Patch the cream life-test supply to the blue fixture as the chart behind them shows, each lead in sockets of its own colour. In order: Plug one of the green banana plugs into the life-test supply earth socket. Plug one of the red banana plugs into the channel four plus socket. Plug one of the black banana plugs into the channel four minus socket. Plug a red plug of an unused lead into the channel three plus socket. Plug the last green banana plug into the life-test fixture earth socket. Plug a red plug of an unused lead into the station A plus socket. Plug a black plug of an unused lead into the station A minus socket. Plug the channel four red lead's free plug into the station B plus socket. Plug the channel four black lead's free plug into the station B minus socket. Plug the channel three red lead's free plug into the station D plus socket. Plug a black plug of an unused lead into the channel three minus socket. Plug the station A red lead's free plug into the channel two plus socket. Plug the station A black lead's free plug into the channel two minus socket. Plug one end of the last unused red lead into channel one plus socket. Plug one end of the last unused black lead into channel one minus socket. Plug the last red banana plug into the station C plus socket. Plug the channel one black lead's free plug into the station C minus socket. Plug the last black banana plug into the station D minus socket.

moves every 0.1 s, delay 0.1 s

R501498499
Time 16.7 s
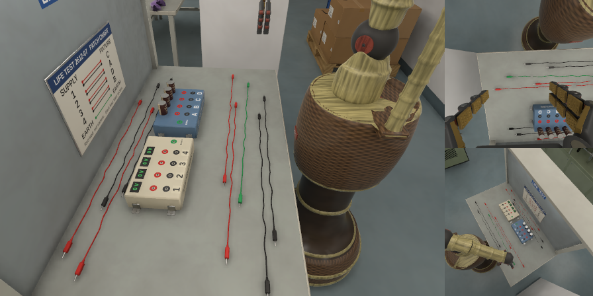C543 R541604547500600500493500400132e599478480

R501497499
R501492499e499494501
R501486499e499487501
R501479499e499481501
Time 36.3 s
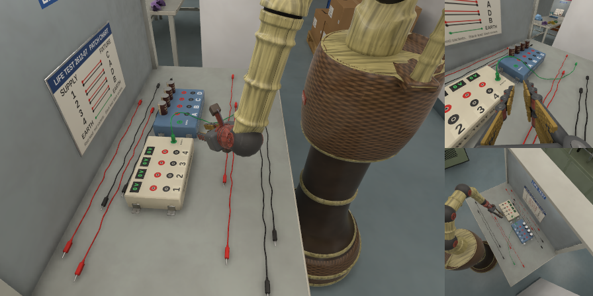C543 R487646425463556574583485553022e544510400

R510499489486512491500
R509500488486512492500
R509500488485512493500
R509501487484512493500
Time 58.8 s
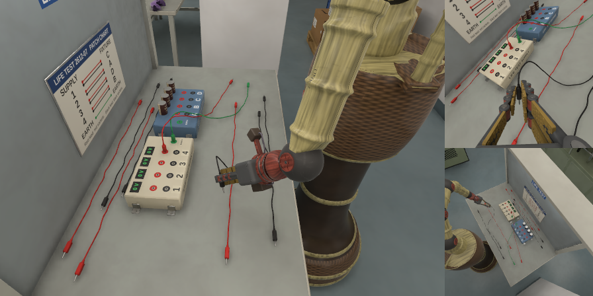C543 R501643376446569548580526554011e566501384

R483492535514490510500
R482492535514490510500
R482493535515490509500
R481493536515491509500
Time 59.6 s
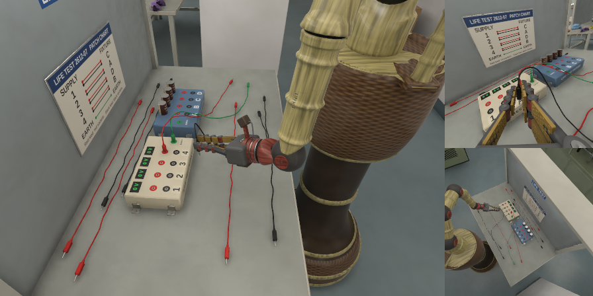C543 R484638405419531550556515581011e558514389

R475503537514491509500
R474508534513491509500
R475514526511492507500
R478519518508494505500
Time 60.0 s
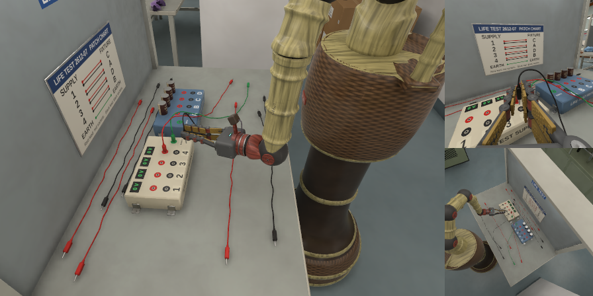C543 R472641419411513544544504590011e547527398

R484521510505497503500
R489520505
R493515502
R496510501
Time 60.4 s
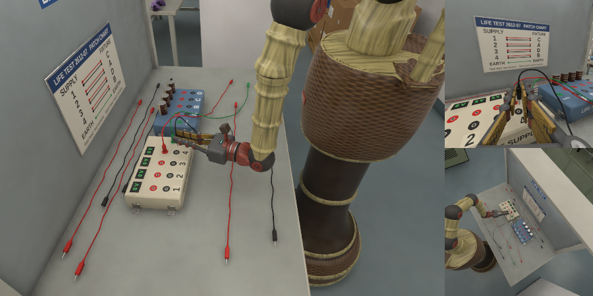C543 R465650423409506541541500591011e541541403

R499505501
hold
hold
hold
hold
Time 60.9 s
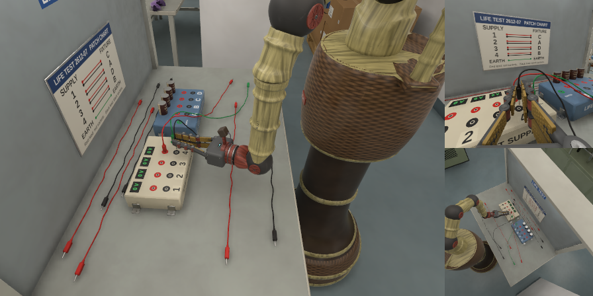C543 R465652423409507541541500591011e540544404

R499502501500500501500
R499505500
R500506500500500501500
R500505500
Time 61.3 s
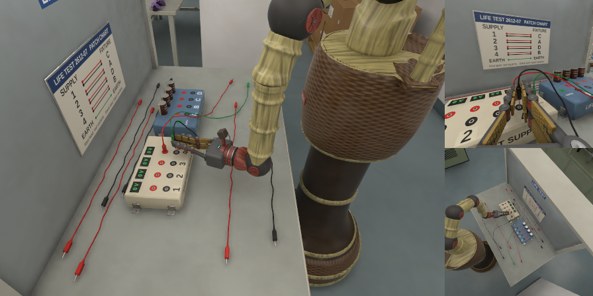C543 R464654423409506541541500591011e540546404

R501504501
R501503501
R501502501
R501501501
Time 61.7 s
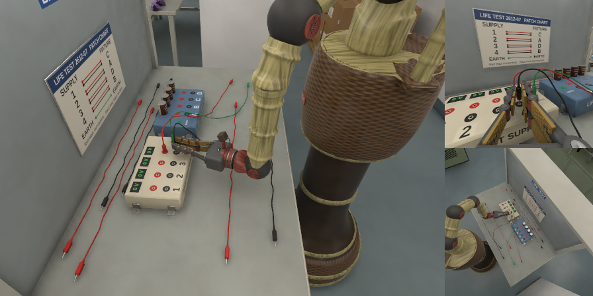C543 R464657423409506541541500591011e540549404

hold
R501500501
hold
hold
R501503501
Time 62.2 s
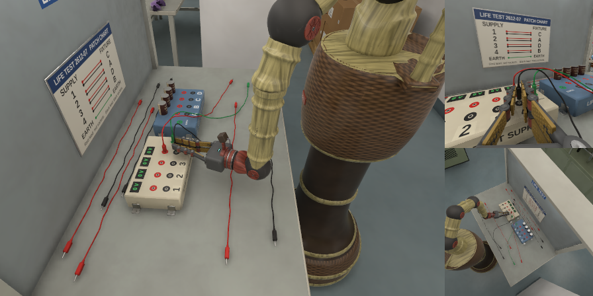C543 R464657423409505541541500591011e540550404

R501506501
R501509501499499499500
R501509502499499498500
R501510502
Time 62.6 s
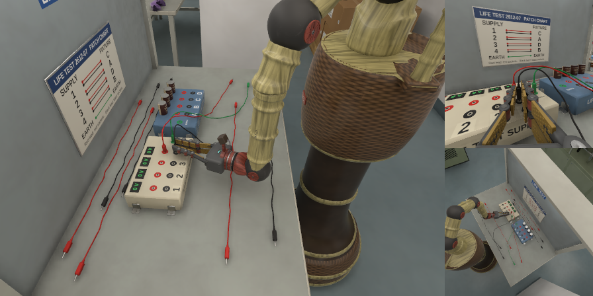C543 R464659423409505541541500591011e540552404

R501512502499500497500
R501511502499500496500
R502511502498500496500
R502512502
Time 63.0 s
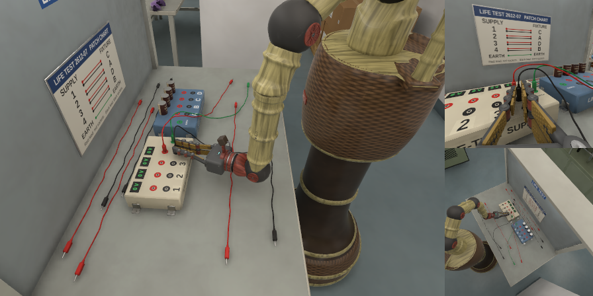C543 R464660423409506541541500591011e539553404

R502511502
R502507502499499497500
R501502502500499498500
R501499501500499499500
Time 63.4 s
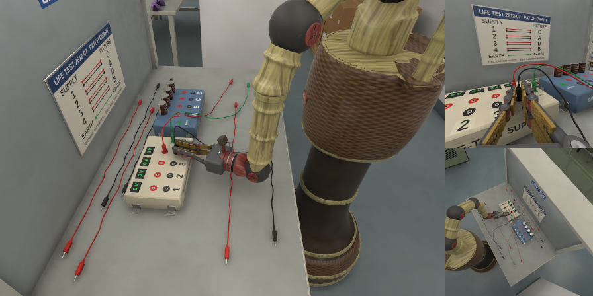C543 R464660423409505541541501591011e539554404

R501496501500500500500
hold
hold
R501496501500500501511
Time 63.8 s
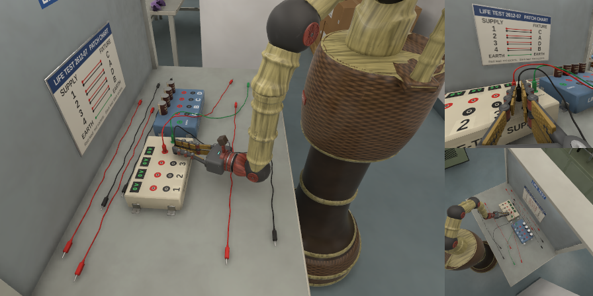C543 R464660423409506541541500591011e540553404

hold
hold
hold
hold
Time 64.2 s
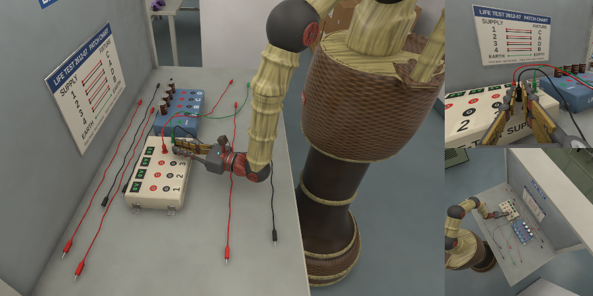C543 R464660423409505541541500591015e540552404

hold
R502499500
R508498497
R516496494
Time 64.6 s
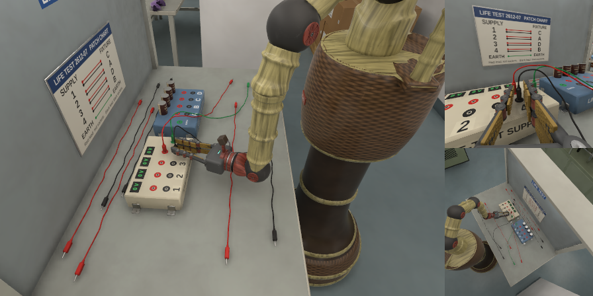C543 R464660423409505541541500591022e540553404

R526491491
R531487489499500499500
R527484491494504497500
R519482495489508495500
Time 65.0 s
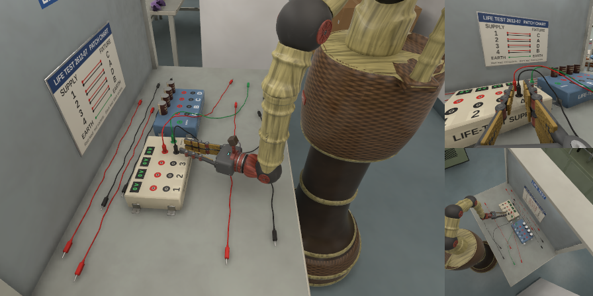C543 R473657419409506541541500591022e545549398

R513481497486510494500
R511481499485510493500
R510481500485511492500
R509482500486511492500
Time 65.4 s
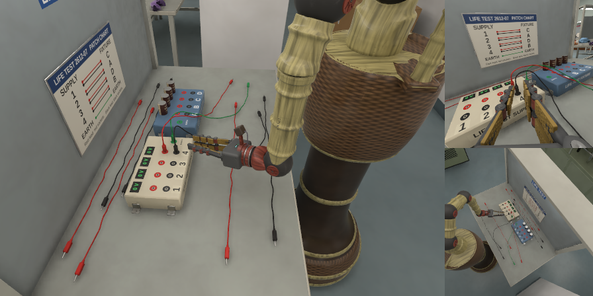C543 R480650417415521548551512585022e550532394

R507482500485511492500
R506482501485511493500
R504482501485511493500
R504483501485511492500
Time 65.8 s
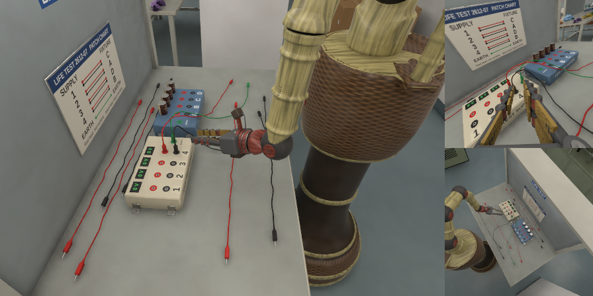C543 R483643417426541553565523572022e552513397

R503483502485511492500
R502482502485510492500
R502483502486510492500
R500483502486511492500
